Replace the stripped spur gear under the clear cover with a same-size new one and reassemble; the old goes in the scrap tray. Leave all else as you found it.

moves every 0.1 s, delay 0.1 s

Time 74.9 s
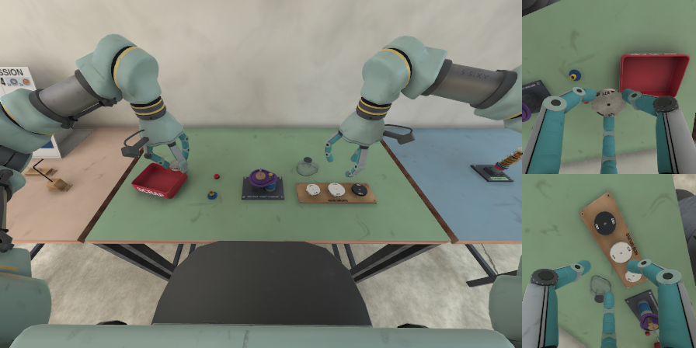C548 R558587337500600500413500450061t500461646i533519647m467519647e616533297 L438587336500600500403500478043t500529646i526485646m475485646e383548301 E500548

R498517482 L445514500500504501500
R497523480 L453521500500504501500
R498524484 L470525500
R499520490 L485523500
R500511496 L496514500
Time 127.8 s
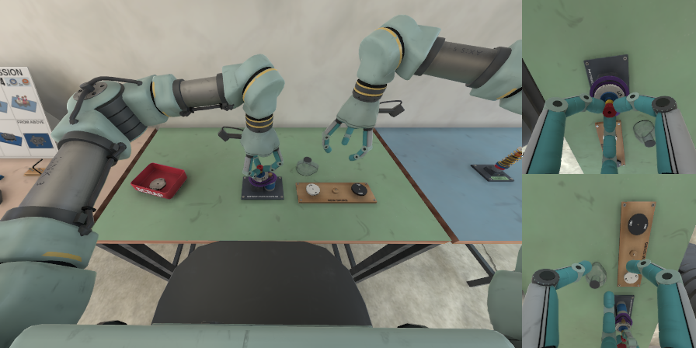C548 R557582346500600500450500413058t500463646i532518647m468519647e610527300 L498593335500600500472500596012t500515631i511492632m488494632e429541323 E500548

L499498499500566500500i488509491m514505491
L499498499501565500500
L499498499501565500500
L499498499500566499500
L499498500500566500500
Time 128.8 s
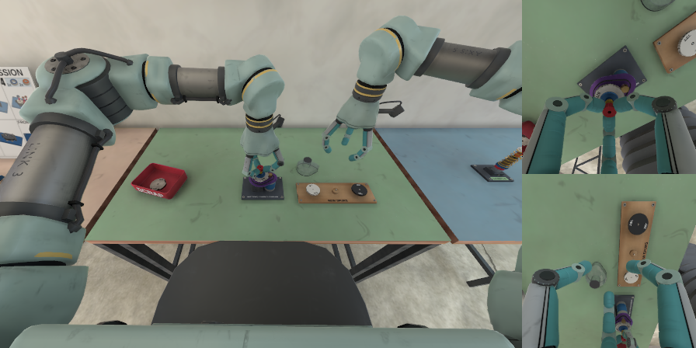C548 R557582346500600500450500413058t500463646i532518647m468519647e610527300 L498593335500600500597500477012t500515631i512492632m488493632e429530321 E500548

L500498499501565500500
L500498499501566500500
L500499498500566500500
L500499498500566500500t500491494i487508490m513506491
L500499498500565500500
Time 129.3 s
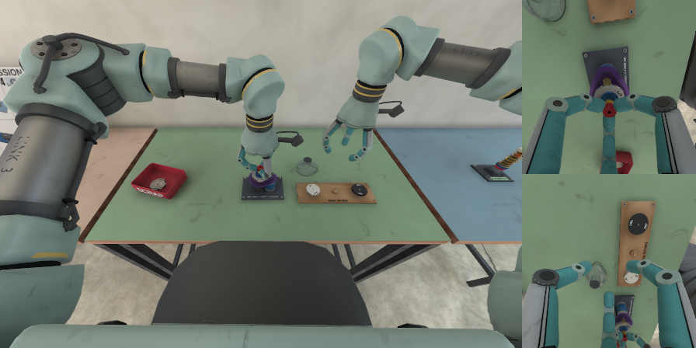C548 R557582346500600500450500413058t500463646i532518647m468519647e610527300 L498593335499600500529500404012t500515631i512492632m488493632e430525320 E500548

L500498498500565500500
L500498498500561500500
L500498498500542500500
L499499498500520500500
hold
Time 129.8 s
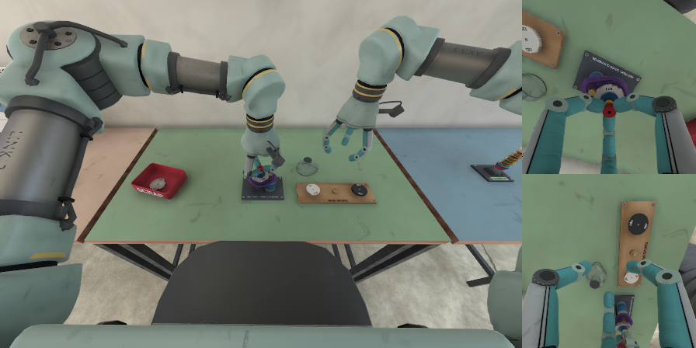C548 R557582346500600500450500413058t500463646i532518647m468519647e610527299 L498593335500600500439500420012t500515631i511492632m488493632e431522319 E500548

hold
hold
Lt500496498i493504496m507503496
L499498498500497500500t500499500i499500500m501500500
L499498498500491500500t500502500i501500500m499499500
L499499498500482500500t500503500i502499500m498499500
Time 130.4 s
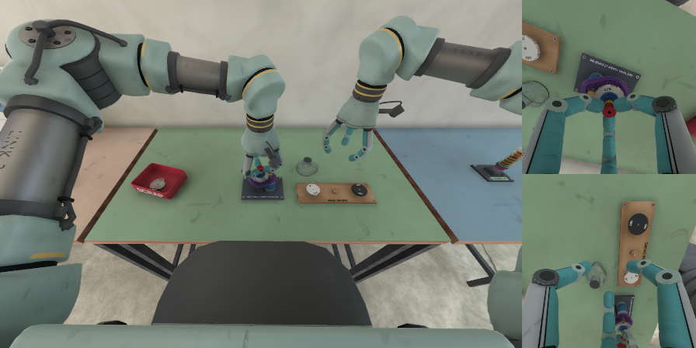C548 R557582346500600500450500413058t500463646i532518647m468519647e610527299 L498593335499600500437500422015t500516632i512491633m487493633e431522319 E500548

L499499499500464500500t500504499i503499499m498499499e499509503
L499499499500448500500m498499499
L498499499500437500500t500501500
L498499499500435500500i501499500
L498499499500434500500i502499500m498499500
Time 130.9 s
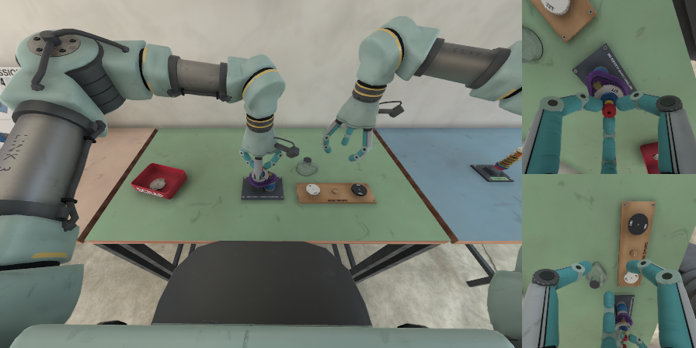C548 R557582346500600500450500413058t500463646i532518647m468519647e610527300 L498593335499600500501500400021t500520631i515490632m484491632e430525320 E500548

L499499499500435500500t500500501
L499499499500435500500t500501501
L499499499500435500500i501500501m499500501
L499499499500434500500
L499499498500434500500i501501500e499513503
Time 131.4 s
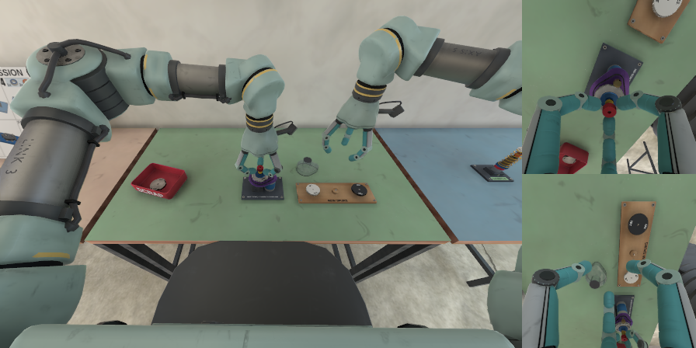C548 R557582346500600500450500413058t500463646i532518647m468519647e610527300 L498593335500600499587500450025t500520632i517489633m482490632e430528321 E500548

L499498498500434500500
L499498498500434500500
L499498499500434500500
L499499499500435500500
L499499499500435500500e499515503
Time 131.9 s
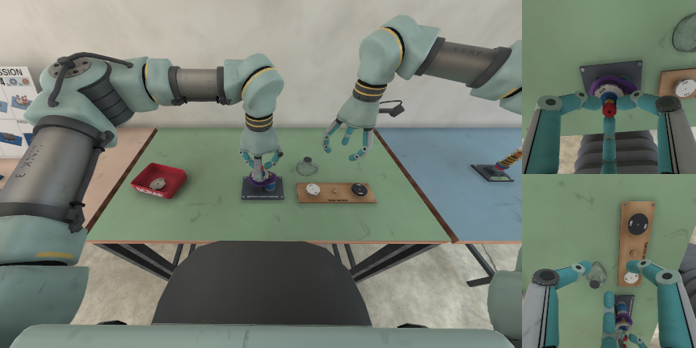C548 R557582346500600500450500413058t500463646i532518647m468519647e610527300 L498593335500600499586500551025t500520632i518490632m482490633e429532322 E500548

L499499499500438500500
L499499499500457500500
L499499499500479500500
hold
hold
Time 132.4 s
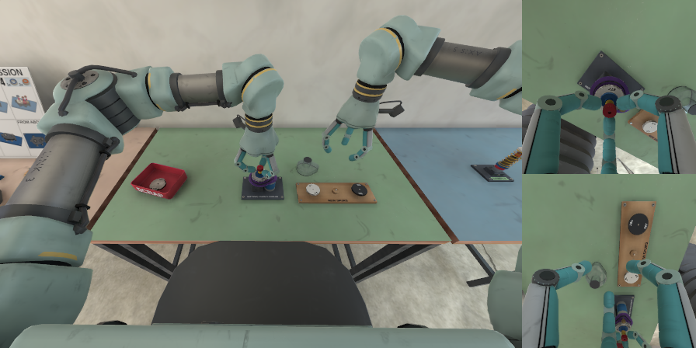C548 R557582346500600500450500413058t500463646i532518647m468519647e610527300 L498593335500600500534500594025t500520632i518490632m482490633e429537323 E500548

hold
L500499498500501500500t500495500i496502500m505502500
L500499498500503500500
L499499499500508500500t500495500i496502500m505502499
L499499499500517500500t500501500i496502500m505503499
L499499499500534500500t500501500i500501500m501501500
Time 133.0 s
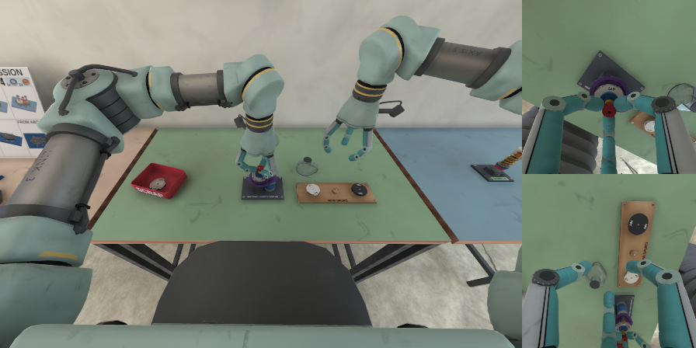C548 R557582346500600500450500413058t500463646i532518647m468519647e610527300 L498593335500600500540500592016t500516633i514492633m486492633e429537323 E500548

L499499499501551500500t500496497i495503496m505503496
L499499499501562499500t500491495i490506492m510505492
L499499499500565499500t500489493i487509489m514507489
L499498499500566500500i488509491e501491498
L499498499500566500500m513506491
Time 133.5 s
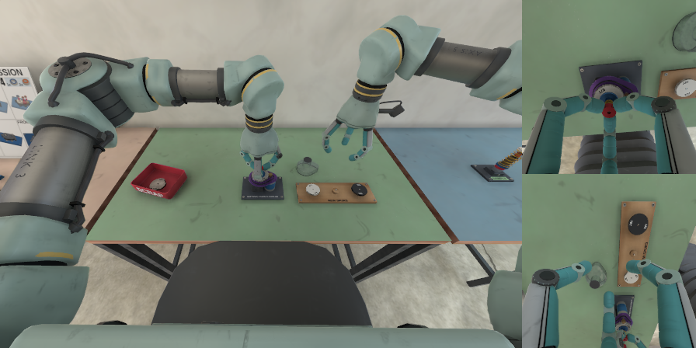C548 R557582346500600500450500413058t500463646i532518647m468519647e610527300 L498593335500600499595500531013t500515631i512492631m488494631e429532322 E500548

L499498499501566500500
L499498499500565500500t500492495
L499498499500566500500m514503492
L500498499500566500500t500495497i495509495m510500495
L500498499500566499500
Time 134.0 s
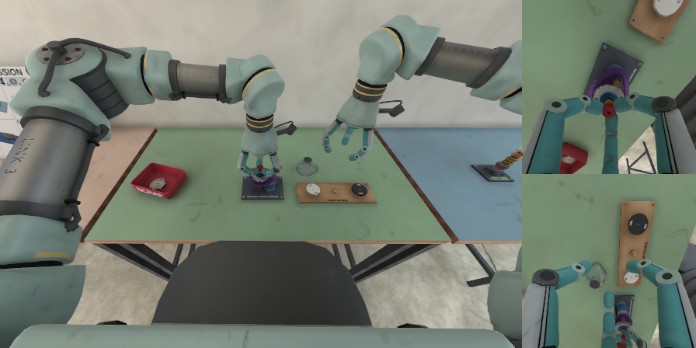C548 R557582346500600500450500413058t500463646i532518647m468519647e610527300 L498593335499600499575500434013t500515631i510490631m487497631e430527321 E500548

L500498499500566499500t500494496i495511494m512499494
L500498499500566500500t500493495i494512493m514500492
L500498499501564500500t500492495i493513492m515501492
L500498499501551500500t500491495i492514492m516501491
L500499499500489500500t500492495i493514491m516499491
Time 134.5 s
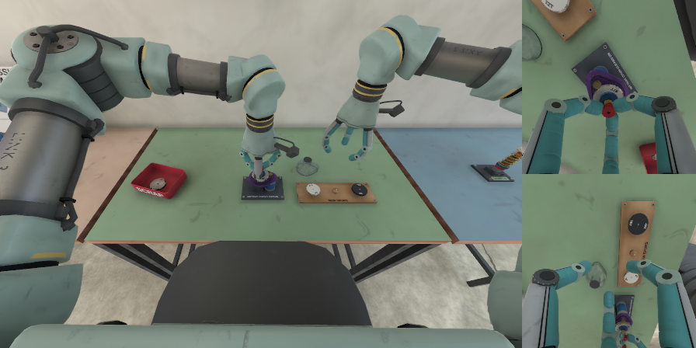C548 R557582346500600500450500413058t500463646i532518647m468519647e610527300 L498593335499600500483500402012t500515631i509489631m487498631e431523319 E500548

L500499498i493515491m515497492
hold
hold
Li492515491m514498492
L500499499500500500500
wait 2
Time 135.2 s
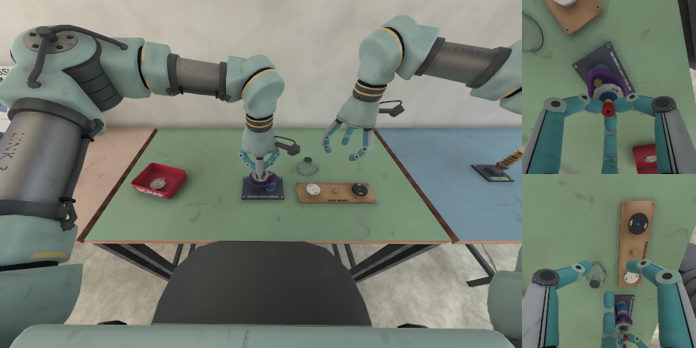C548 R557582346500600500450500413058t500463646i532518647m468519647e610527300 L498593335499600499501499400012t500515631i512490632m489496631e431523319 E500548

hold
Rt500503500i496498500m503498500 Lt500493496i491511492m511501494
Rt500504500i495497500m505497500 L501498498500499500500t500497498i497505497m505499498
Rt500504500i495497500 L502496498t500501500i501500500m500499500
Rt500504500i495497500m505497500 L501492498t500502500i502500500m499499500
Rt500504500 L501481499500498500500t500503500i503500500m498498499
R499499499t500502500i496498499m503498499 L498470498500496500500t500504500i504499500m498498499
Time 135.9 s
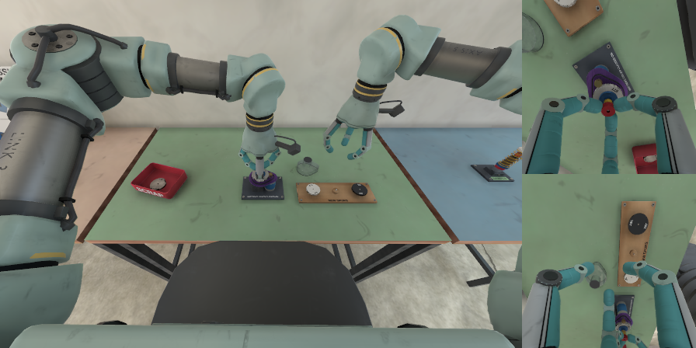C548 R557582346500600500450500413047t500468646i527515647m473516647e610527299 L498592335499600499501499400016t500516632i513489632m486496632e431523319 E500548

R495499500t500508498i489494496m511494496 L488459496500489500500t500511500i510496500m490492499
R490500502t500501500i497499499m503498499 L474455493500482500500t500516504i516492506m483488506
R483500506i503502501m498501501 L459458489500476500500t500516507i515493507m484489508
R478501509 L449465486500472500500t500510506m489493507
R472502511i504502501 L444470484500469500500m495496503
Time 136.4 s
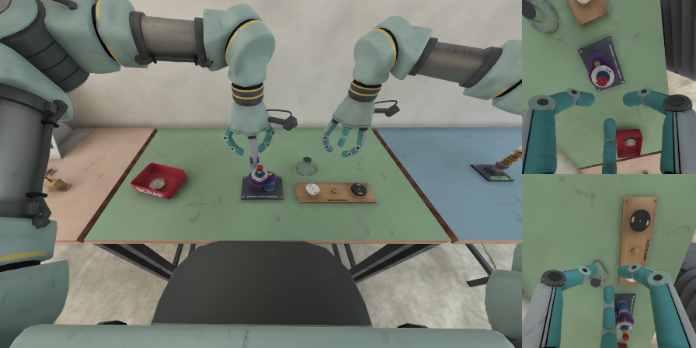C548 R554582347500600500450500414035t500472646i521512645m479512645e608527302 L490576333499600499521500402049t500533636i528483637m472485636e423513314 E500548

R469504512 L444472485500468500500
R470509512 L445472485500467501500
R473514512 L445472484500467501500
R481518508 L445471484499468501500
R488519504 L445473484499469500500t500501500
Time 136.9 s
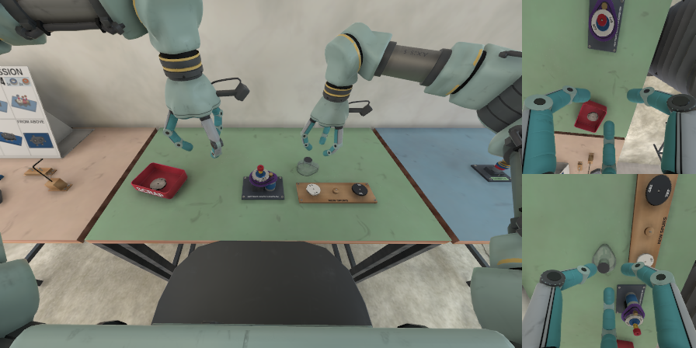C548 R542586353500600500450500413041t500471646i525514647m476514646e597529309 L466563327500600500566500425059t500537639i532481639m467481639e401507300 E500548

R494516501 L447480485500472500500
R498512500 L452490486500476500500
R500506499 L467504490500483501500
L483513494500489501500
R501500499 L495513498
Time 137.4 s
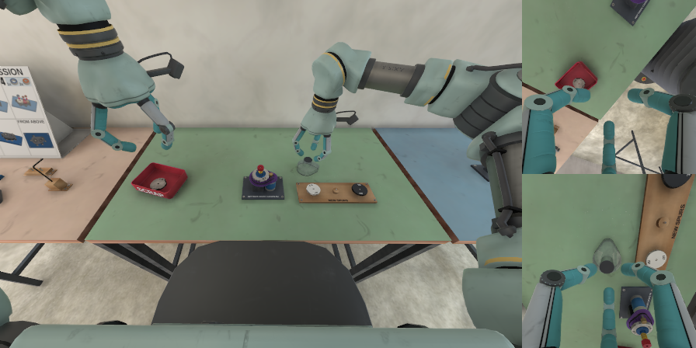C548 R539593355500600500450500413041t500471646i525514647m476514646e595533312 L443556321501600499591499459059t500538639i532481639m467481639e383509285 E500548

hold
hold
L501499498500500500500
hold
hold
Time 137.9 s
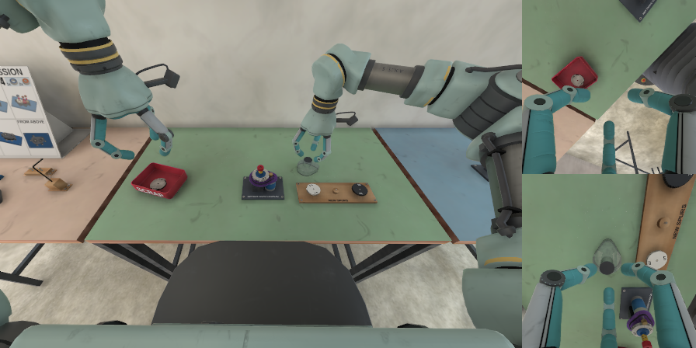C548 R539593355500600500450500413041t500471646i525514647m476514646e595534312 L441559320500600499593500463059t500538639i532481639m467481639e381511285 E500548

hold
hold
R501499499 L501498499
L502498499
R501499499
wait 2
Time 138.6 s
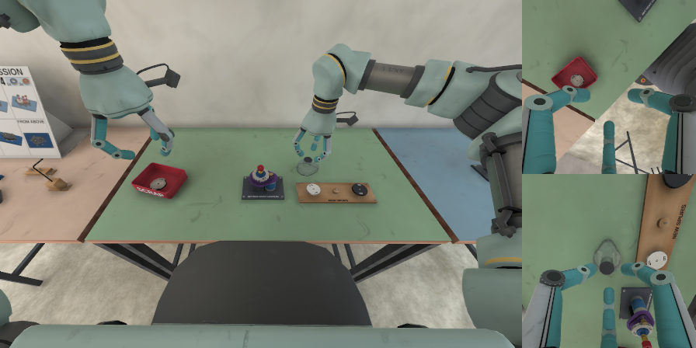C548 R539593355500600500450500413041t500471646i525514647m476514646e595534312 L442559320500600499593499463059t500538639i532481639m467481639e382511285 E500548

R501507501
R500515502
R500523502
R500523500
R500519499
R501513499
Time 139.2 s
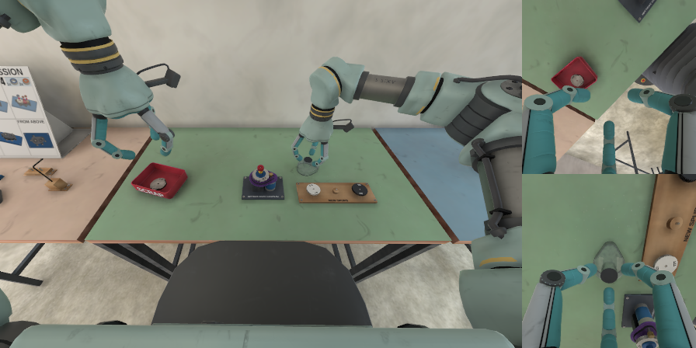C548 R539600356500600500450500414041t500471646i525514647m476514646e595538313 L442559320500600499593499463059t500538639i532481639m467481639e382511285 E500548

hold
hold
R500499499
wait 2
Rt500504500i496498500m504498500
hold
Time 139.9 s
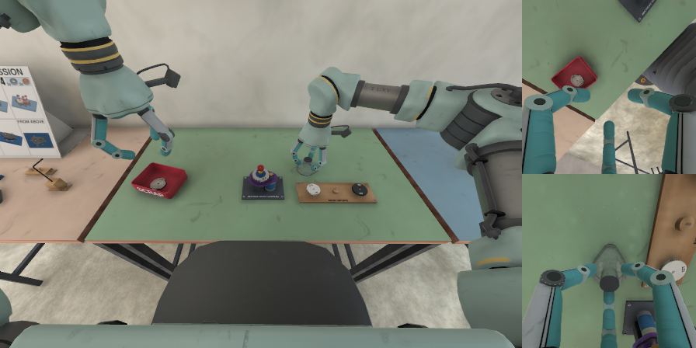C548 R539604356500600500450500413041t500471646i525514647m476514646e595540313 L442559320500600499593499463059t500538639i532481639m467481639e382511285 E500548

Rt500504500i496498500m504498500
Rt500504500i496497500m504498500
Rt500504500i496497500m504498500
Rt500504500i496497500m504497500
Rt500504500i496498500m504497500
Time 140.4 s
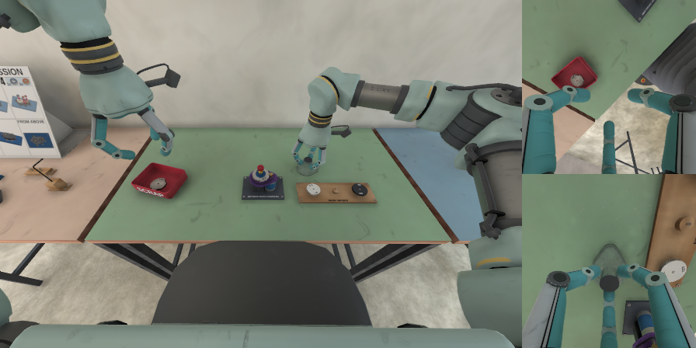C548 R539604356500600500450500413027t500478646i519510647m482511647e595540313 L442559320500600499593499463059t500538639i532481639m467481639e382511285 E500548

Rt500504500i499500500m501500500
Rt500503499i495497498m505497498
Rt500508496i487492493m513493493
Rt500514493i480488488m520488488
Rt500515493i480489488m520489488
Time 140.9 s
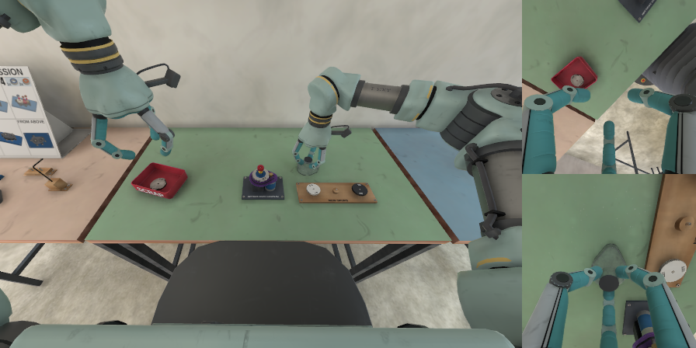C548 R539604356500600500450500413022t500481646i517509646m483509646e595540313 L442559320500600499593499463059t500538639i532481639m467481639e382511285 E500548

R500496498t500514493
R500491498
R500481499i482489489
R500471499
R494461496
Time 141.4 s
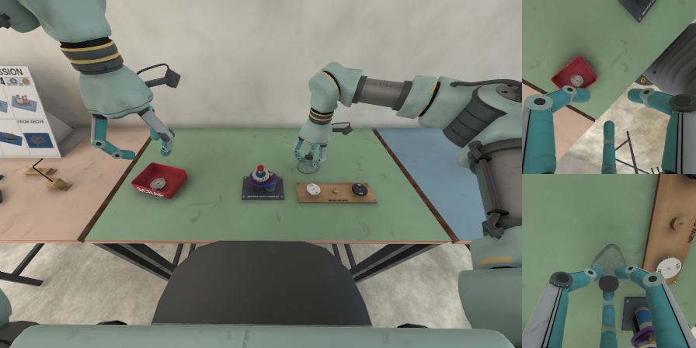C548 R539600356500600500450500414021t500481646i516509646m484509646e595539313 L442559320500600499593499463059t500538639i532481639m467481639e382511285 E500548

R484456490
R471458484
R461465478
R455472475
R453474474
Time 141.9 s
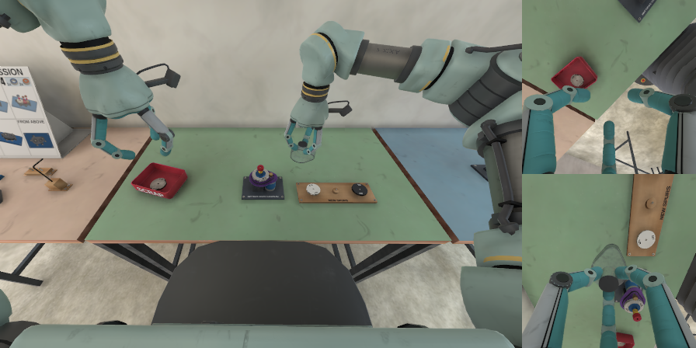C548 R528583350500600500450500413021t500481646i516509646m484509646e590528313 L442559320500600499593499463059t500538639i532481639m467481639e382511285 E500548

R453475474
R453475474m520491489
R455481475
R457491477
R467503481 L501499499
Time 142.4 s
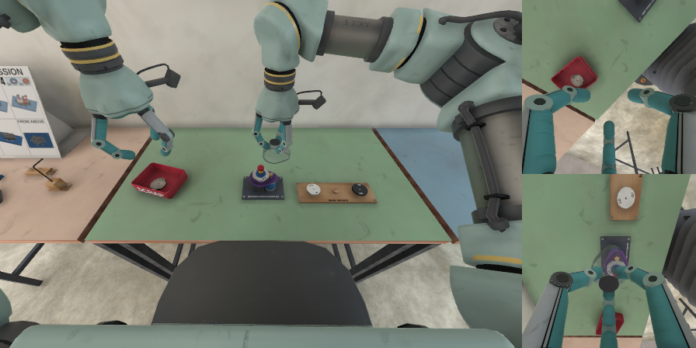C548 R506573339500600500450500413021t500481646i516509646m484509646e574520316 L442559320500600499593499463059t500538639i532481639m467481639e382511285 E500548

R481513488
R494514495
R500509498
hold
hold
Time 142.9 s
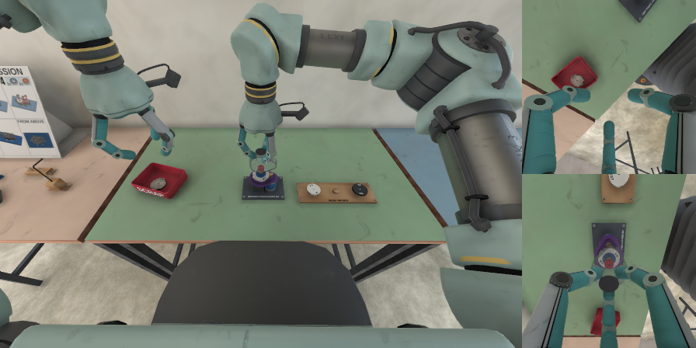C548 R499577335500600500450500414021t500481646i516509646m484509646e567523318 L442559320500600499593499463059t500538639i532481639m467481639e382511285 E500548

hold
hold
R501506500500495500500
R501514500500490500500
R501522499500489500500
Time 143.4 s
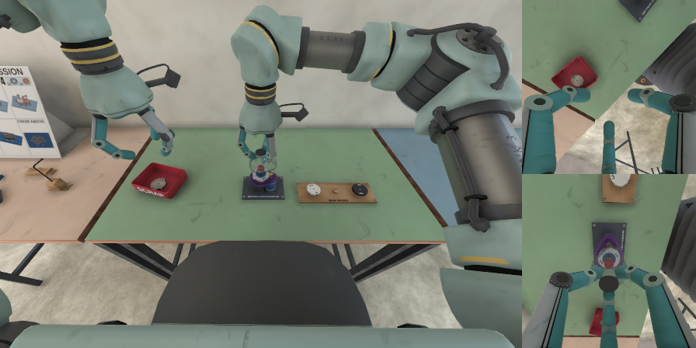C548 R499579335500600500453500412021t500481646i516509646m484509646e567523319 L442559320500600499593499463059t500538639i532481639m467481639e382511285 E500548

R501524499500492500500
R501522499500495500500
R501518499i482488490
R501512499
R501507499
